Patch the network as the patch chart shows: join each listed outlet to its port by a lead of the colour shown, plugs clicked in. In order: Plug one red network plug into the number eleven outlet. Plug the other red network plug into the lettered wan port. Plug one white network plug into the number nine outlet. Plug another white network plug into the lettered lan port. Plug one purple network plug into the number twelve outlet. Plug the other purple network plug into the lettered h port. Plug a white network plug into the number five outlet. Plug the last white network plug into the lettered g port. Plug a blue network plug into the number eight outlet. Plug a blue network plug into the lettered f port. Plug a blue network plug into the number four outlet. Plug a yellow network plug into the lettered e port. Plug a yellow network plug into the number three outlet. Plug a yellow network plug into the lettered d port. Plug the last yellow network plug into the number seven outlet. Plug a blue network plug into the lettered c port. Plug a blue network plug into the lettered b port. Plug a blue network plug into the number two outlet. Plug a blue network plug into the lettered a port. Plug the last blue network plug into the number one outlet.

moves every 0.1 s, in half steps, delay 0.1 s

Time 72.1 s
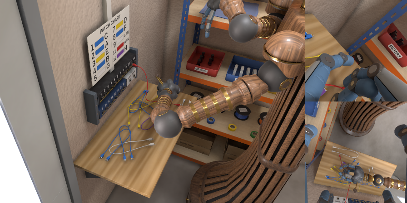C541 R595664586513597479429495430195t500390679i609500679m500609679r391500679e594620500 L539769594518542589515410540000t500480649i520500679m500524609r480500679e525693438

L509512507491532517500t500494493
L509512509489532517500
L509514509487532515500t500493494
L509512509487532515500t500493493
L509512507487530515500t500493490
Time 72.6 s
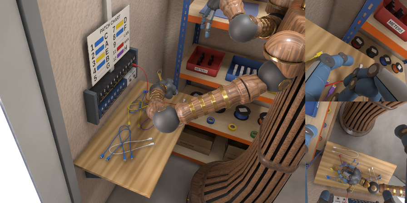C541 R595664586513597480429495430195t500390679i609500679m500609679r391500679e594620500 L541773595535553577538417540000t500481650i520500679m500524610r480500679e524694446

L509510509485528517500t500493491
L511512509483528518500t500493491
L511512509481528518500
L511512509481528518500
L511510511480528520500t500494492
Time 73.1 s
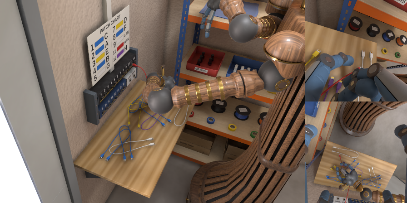C541 R595664586513597480429495430195t500390679i609500679m500609679r391500679e594620500 L544778597545571555564432536000t500480649i520500679m500524609r480500679e518684463

L511510511480526520500t500494493
L511510509480524520500
L513512509480524520500t500493494
L513512509478524520500t500493493
L515514511478522520500t500493490
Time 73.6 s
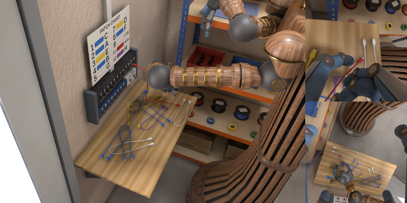C541 R595664586513597480429495430195t500390679i609500679m500609679r391500679e594620500 L546782598541586529582451529000t500481650i520500679m500523610r480500679e517671485

L521524510481518518500t500493491
L527534512485516513500t500493491
L529544509489512509500
L531544507493506507500
L527540506496502504500t500494492
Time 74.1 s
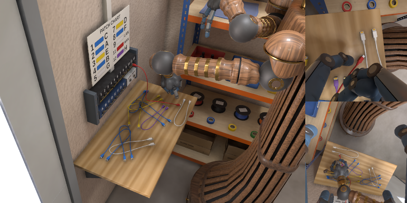C541 R595664586513597480429495430195t500390679i609500679m500609679r391500679e594620499 L552792600533594510591466522000t500480648i520500679m500524609r480500679e521668505

L520532504t500494493
L512516503t500494493
L506504499t500493494
Lt500493493
Lt500493490
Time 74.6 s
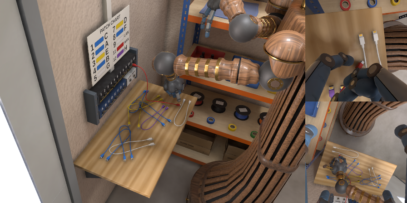C541 R595664586513597479429495430195t500390679i609500679m500609679r391500679e594620500 L555798601532594509592467522000t500481650i520500679m500523610r480500679e524671510

Lt500493491
Lt500493491
hold
L500498500
Lt500494492
Lt500494493
hold
Lt500493494
L504502496t500493493
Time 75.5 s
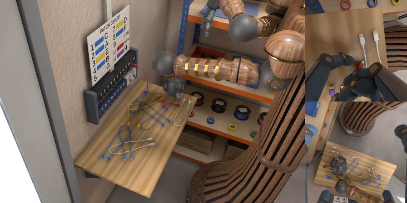C541 R595664586513597479429495430195t500390679i609500679m500609679r391500679e594620500 L555798601532594509592467522000t500481649i520500679m500524609r480500679e524671510

L505508490t500493490
L505514486498498500500t500493491
L504520482496498500500t500493491
L506526481496498500500
L507526483
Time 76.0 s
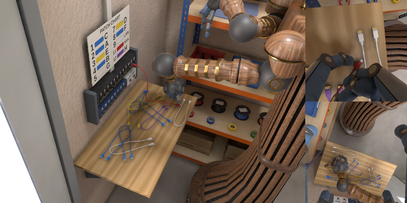C541 R595664586513597479429495430195t500390679i609500679m500609679r391500679e594620500 L556801598531595508592467523000t500480648i520500679m500524609r480500679e524673509

L505522488498498500500t500494492
L503516494t500494493
L502510500
Lt500493494
Lt500493493
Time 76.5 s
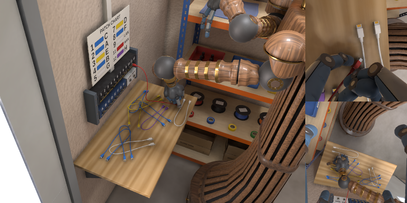C541 R595664586513597479429495430195t500390679i609500679m500609679r391500679e594620500 L556807596532595507591468525000t500481649i520500679m500524609r480500679e524676509

Lt500493490
Lt500493491
Lt500493491
L504500500500502502500
L504500500500504504500t500494492
L502500502500504504500
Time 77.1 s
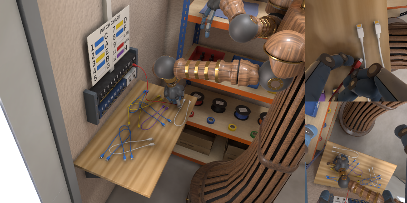C541 R595664586513597479429495430195t500390679i609500679m500609679r391500679e594620500 L556807595531595507592469524000t500480648i520500679m500524609r480500679e524676509

L502500502t500494493
L502500502500500502500t500494494
hold
Lt500493493
Lt500493490
Li492500499r508500499
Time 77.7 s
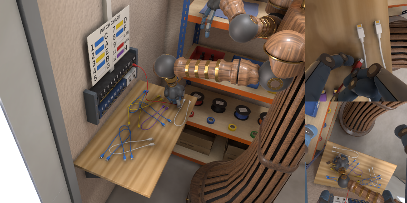C541 R595664586513597479429495430195t500390679i609500679m500609679r391500679e594620500 L556807596529595507593470523000t500481649i520500679m500524609r480500679e525675510

hold
Li492500499r508500499
Li494500499r507500499
Lt500494493i492499499r508501499
hold
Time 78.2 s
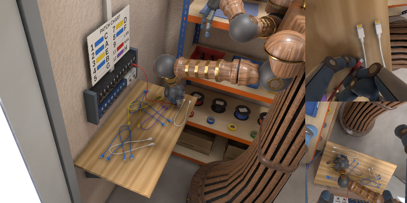C541 R595664586513597479429495430195t500390679i609500679m500609679r391500679e594620500 L556807596529595507593470523000t500480648i514500680m500524609r486500680e525675510

Lt500494494r509501498
Li489499496r512501495
Li486499493r515502491
Lt500493490i484500491r510502494
hold
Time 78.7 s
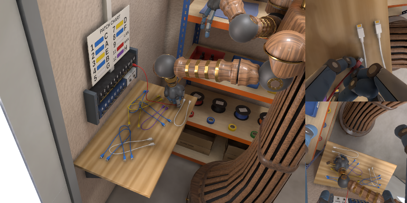C541 R595664586513597479429495430195t500390679i609500679m500609679r391500679e594620500 L556807596529595507593470522000t500481649i514500682m500524609r488500681e525675510

hold
Li497500497r505499496
Lr506498496
Lt500494493i497499497r506497496
Lt500494494i493499496
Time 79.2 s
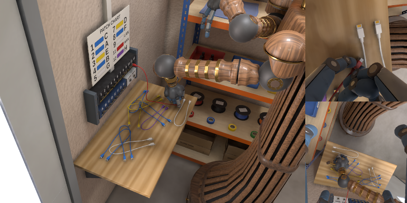C541 R595664586513597479429495430195t500390679i609500679m500609679r391500679e594620500 L556807596529595507593470522000t500480647i514500680m500524609r486500681e525675510

Li489499494
Lt500493494i486500493
hold
hold
L504496498t500493490i497501499
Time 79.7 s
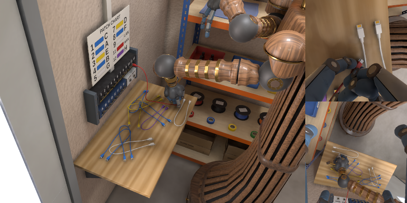C541 R595664586513597479429495430195t500390679i609500679m500609679r391500679e594620500 L556807596529595507593470523000t500481649i511499679m500523609r485498681e525675510

L504490500t500493490i497502499
L502480500i496502499r507499496
L502472500t500494492i493502497
L504468500t500494493i491501495
L504466502i489500493r506499496
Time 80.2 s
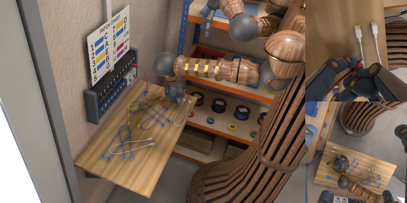C541 R595664586513597479429495430195t500390679i609500679m500609679r391500679e594620500 L557802596529595507593470523000t500480648i512501681m500524609r485498680e524672509

L502472502
L502482500
L502490500
hold
hold
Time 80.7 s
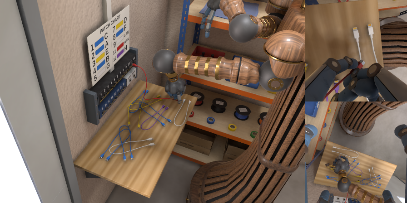C541 R595664586513597479429495430195t500390679i609500679m500609679r391500679e594620500 L557797596529595507593470523000t500481648i510501679m500524609r483497681e523668509

hold
L502490500
L500480498500498498500
L498472498500494496500
L494468499501488492500
L486466497503482488500
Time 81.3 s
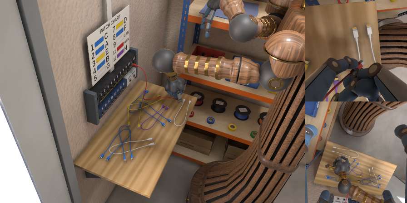C541 R595664586513597479429495430195t500390679i609500679m500609679r391500679e594620500 L556794596530595507592469524000t500480649i509502678m500524609r483496680e522666507

L481468494503478484500
L479474494504474480500
L477478494504470478500
L477480494504470478500
L479480494504472478500e495528446
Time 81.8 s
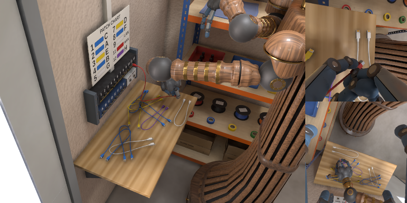C541 R595664586513597479429495430195t500390679i609500679m500609679r391500679e594620500 L551786595542589519578454543000t500480648i509502678m500524609r483496680e518669493

L481482494504472478500
L480482496504470478500
L479482494502470478500
L479480494502470478500
L481482494504472476500
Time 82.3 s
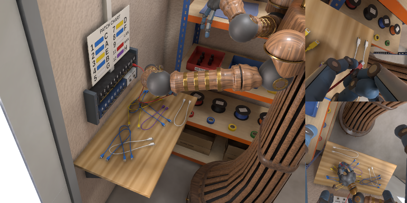C541 R595664586513597479429495430195t500390679i609500679m500609679r391500679e594620499 L545780594553578535551438560000t500480649i509502678m500524609r483496680e517676478

L481482494504472476500
L482482496504472478500
L482482496504472478500
L481482494502472476500
L481482494502472476500
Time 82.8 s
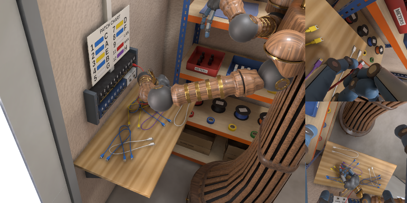C541 R595664586513597479429495430195t500390679i609500679m500609679r391500679e594620500 L539775592557564552518428567000t500480648i509502678m500524609r483496680e519684464

L484482495504472476500
L484482495504472476500
L484482495504472476500
L484482495504472476500
L484484495504474476500
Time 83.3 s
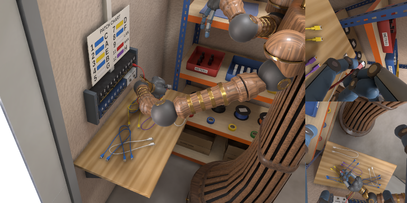C541 R595664586513597479429495430195t500390679i609500679m500609679r391500679e594620500 L533769591554549569482427566000t500480649i509502678m500524609r483496680e523693451

L484482495504474476500
L484482495506474473500
L486482495506474473500
L486482495506474473500
L486482495506474473500
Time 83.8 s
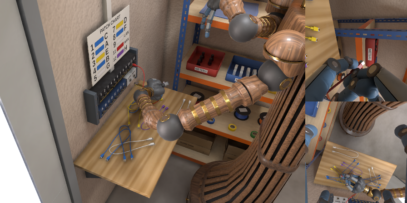C541 R595664586513597479429495430195t500390679i609500679m500609679r391500679e594620500 L527764590544533583449433554000t500480648i509502678m500524609r483496680e529701441

L484482495506474475500
L486482495506474475500
L486482497506476473500
L488482497506476473500
L486482497508474473500
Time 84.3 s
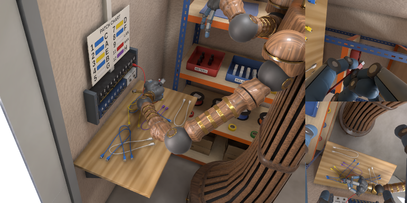C541 R595664586513597479429495430195t500390679i609500679m500609679r391500679e594620500 L522759589531521593425445537000t500480649i509502678m500524609r483496680e537710432

L486484497508476473500
L486488499508476473500
L484492503510476473500
L484498505510476473500
L483502508510476473500
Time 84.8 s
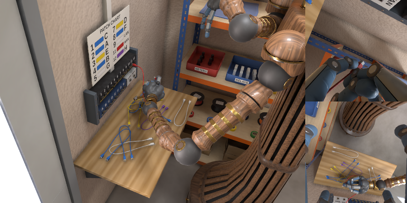C541 R595664586513597479429495430195t500390679i609500679m500609679r391500679e594620500 L516755589510507599406469512000t500480648i509502678m500524609r483496680e548720427

L483506510510476473500
L483508512510476473500
L481508512512476473500
L481510512512478473500
L483512510512478473500
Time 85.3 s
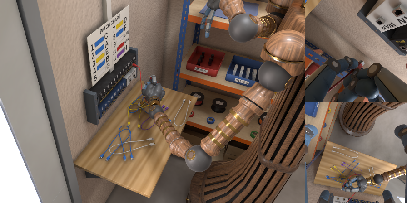C541 R595664586513597479429495430195t500390679i609500679m500609679r391500679e594620500 L510756591489498599401495489000t500480649i509502678m500524609r483495680e562734430

L481510510514476473500
L479508512512478477500
L475510512510480479500
L471510513509484483500
L467510513507488489500
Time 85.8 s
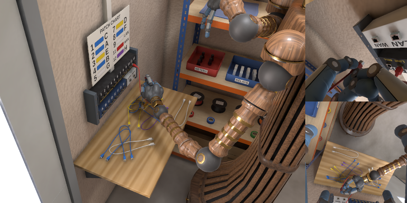C541 R595664586513597480429495430195t500390679i609500679m500609679r391500679e594620500 L503758594471493596405517473000t500480648i509502678m500524609r483495680e575746439

L465508511505492493500
L469506511
L475504508
L482502506
L492502501
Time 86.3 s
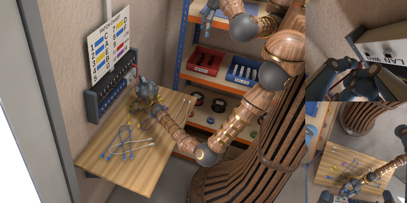C541 R594664586513597480429495430195t500390679i609500679m500609679r391500679e594620500 L494760599465492593409525468000t500480649i509502678m500524608r483495680e573747446

L498500498
hold
hold
L498500502502496498500
L494500503499494494500
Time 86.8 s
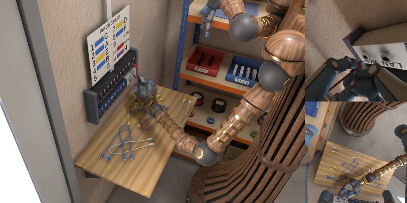C541 R595664586513597480429495430195t500390679i609500679m500609679r391500679e594620500 L492760599464492593409525466000t500480648i509502678m500524609r483495680e573747447

L494500503499494494500
L494500503502494496500
L498500502
hold
hold
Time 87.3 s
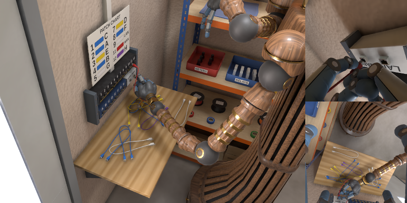C541 R595664586513597480429495430195t500390679i609500679m500609679r391500679e594620500 L490760600459495591412528462000t500480649i509502678m500524608r483495680e575748449

L500500500502498502500
L498500500500496502500
L498500502500498500500
hold
L500500502
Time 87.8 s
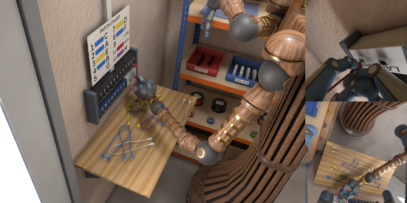C541 R595664586513597480429495430195t500390679i609500679m500609679r391500679e594620500 L490760600458495590413528460000t500480648i509502678m500524609r483495680e576749450

L502500504502502500500
L500500502502510500500
L498500500502520502500
L496498496502522502500
L493498495500520500500
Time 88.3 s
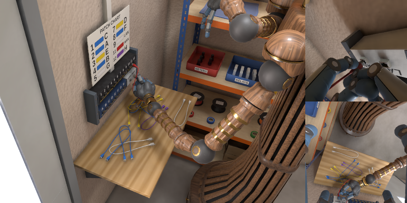C541 R595664586513597479429495430195t500390679i609500679m500609679r391500679e594620500 L490761601466494594409528469000t500480649i509502678m500524608r483495680e569745448

L494500497500516500500t500494494i501497501
L494500497502512500500i501496502r507500496e460472500
L492498499502508500500t500493491i501495502
L492500499502508500500i499494500r505500496
L494502499i494496497m500502504r504500497
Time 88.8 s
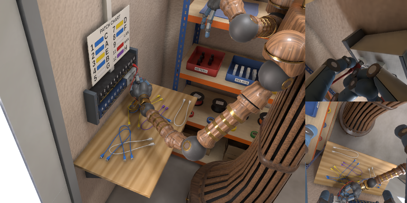C541 R595664586513597480429495430195t500390679i609500679m500609679r391500679e594620500 L488760600476495597406528479000t500480648i514499682m500524609r487493678e558737446

L494502499502504500500i491499494r504500497
hold
L496500498
hold
hold
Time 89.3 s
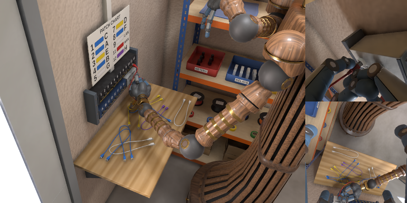C541 R595664586513597480429495430195t500390679i609500679m500609679r391500679e594620500 L487760600479495598406527481000t500480648i513497680m500524608r487491677e555735446

L500502498t500494494i494506498r505501497
L504502498i492508497r505500497
L506500495t500494491i489510495r505499496
L508500495t500494491i486507493
L512498499502496500500t500494491i487499493
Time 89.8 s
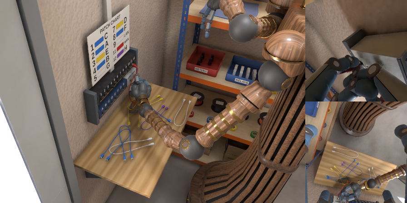C541 R594664586513597479429495430195t500390679i609500679m500609679r391500679e594620500 L488761599478495597406528481000t500480647i509508679m500523608r488489675e556736445

L514496501502488500500i491489494r504501497
L516496503502480500500
L514496505500474500500t500494493i508488503
L511498507500478500500t500494494i513488506r505503497
L507498505500484500500t500494494i515487506r505502496
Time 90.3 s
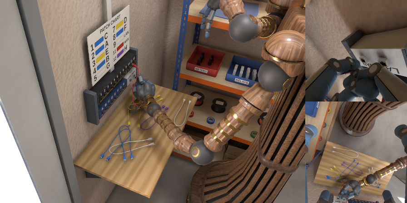C541 R595664586513597479429495430195t500390679i609500679m500609679r391500679e594620500 L490760599463494593410529466000t500480648i509503678m500524608r489484674e569745446

L504500502500490500500t500494494i510488503
L502498500i500495500
Lt500493491i493504498
Li490509497
Li492508497
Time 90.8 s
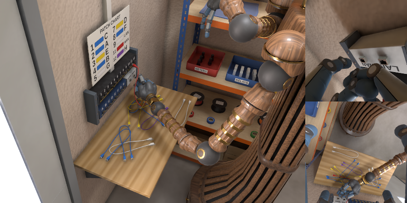C541 R594664586513597480429495430195t500390679i609500679m500609679r391500679e594620500 L490760600458494590413529461000t500480648i516493681m500524608r493486670e576749449

Lt500494492
Li498502499
L504498502t500494493
hold
L504500502t500494494
Lt500494494
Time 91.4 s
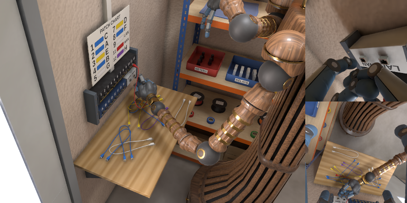C541 R595664586513597479429495430195t500390679i609500679m500609679r391500679e594620500 L490760600458494590413529461000t500480649i510500679m500524608r493486670e576750449

hold
Lt500493490
Lt500494491i508500501r488511508
Lt500494491
Lt500494492i508500501r489512507
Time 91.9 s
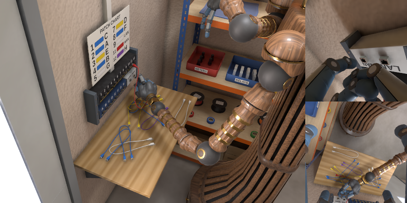C541 R595664586513597480429495430195t500390679i609500679m500609679r391500679e594620500 L490761600458494590413529461000t500480647i513500679m500524608r488492674e576750449

Lt500494493i506500500
Li503500499
Lt500494494
Lt500494494
Lt500494494
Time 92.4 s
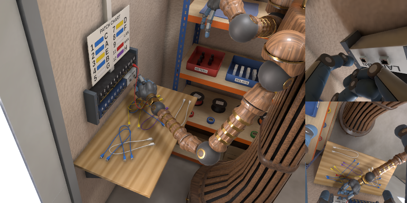C541 R595664586513597480429495430195t500390679i609500679m500609679r391500679e594620500 L490761600458494590413529461000t500480649i520500679m500524608r481500678e576750449

hold
Lt500493491
hold
Lt500494491
hold
L504498498
L505498493t500494493
L509498483t500494494
L511498471t500494494
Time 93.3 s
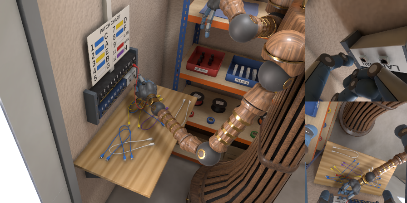C541 R595664586513597479429495430195t500390679i609500679m500609679r391500679e594620500 L491761599458494590413529461000t500480647i520500679m500524608r481500678e577750449

L510498455t500494494
L511498441
L514496427t500493491
L519494418
L529492415
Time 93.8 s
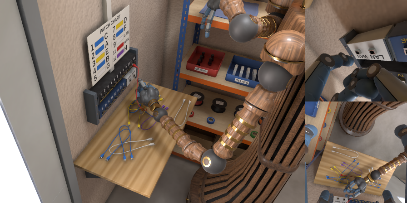C541 R595664586513597479429495430195t500390679i609500679m500609679r391500679e594620500 L493760585457494590413529460000t500480648i520500679m500524608r481500678e581749436

L541490420
L550488429
L553486443t500494493
L546488458
L534490473t500494494
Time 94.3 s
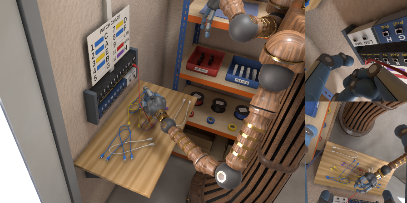C541 R595664586513597479429495430195t500390679i609500679m500609679r391500679e594620500 L503758565457494590413529460000t500480648i520500679m500524608r481500678e593745416

L521494484t500494494
hold
L504498500t500493490
Lt500494491
Lt500494491
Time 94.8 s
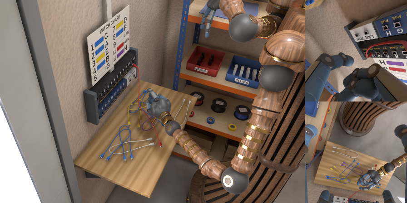C541 R594664586513597479429495430195t500390679i609500679m500609679r391500679e594620500 L509757560458494590413529461000t500480649i520500679m500523608r481500678e597743411

hold
hold
Lt500494493
L502498502t500494494
L504496504500500502500t500494494
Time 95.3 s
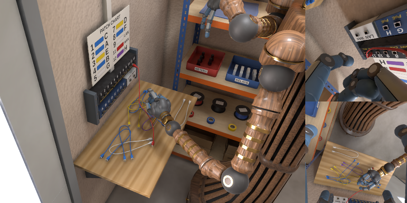C541 R595664586513597480429495430195t500390679i609500679m500609679r391500679e594620500 L509757560458494590413529461000t500480648i520500679m500524608r481500678e597743411

L509494507499502506500t500494494
L513492513499506508500
L516488517499508510500t500493491
L520486520497510514500
L526484524497512516500t500494491e482498506
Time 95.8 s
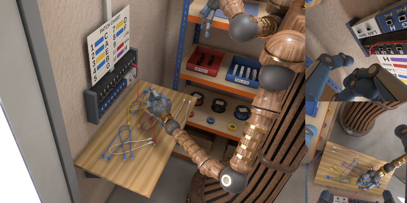C541 R595664586513597480429495430195t500390679i609500679m500609679r391500679e594620500 L511755562462492592410523464000t500480648i520500679m500524608r481500678e595743412

L533484529498514518500e483500510
L537484533498516520500e477498510
L541484534496520522500t500494493e471494511
L547486536496522524500t500494494e469494513
L556490537496524526500t500494494e467494515
